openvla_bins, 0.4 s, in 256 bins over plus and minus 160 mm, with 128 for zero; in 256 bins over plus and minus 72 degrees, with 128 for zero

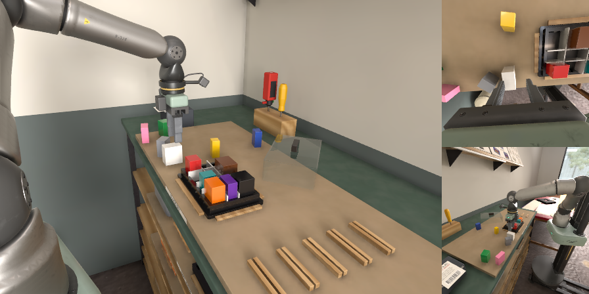R -129 -34 823, -1 92 38, 45 35 -83, 46. Base. Camera 401, 1 -92 -39

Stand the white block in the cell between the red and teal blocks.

120 131 139 128 128 128 107 128 128 128
